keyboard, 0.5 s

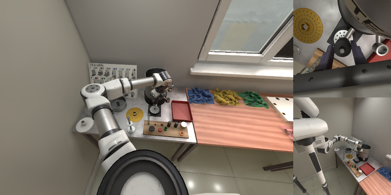R 65 585 512, -16 97 18, 75 0 66, 39. Base. Camera 739, 0 74 67, 100 0 0

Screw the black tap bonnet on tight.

> d2 f1 e54 x5
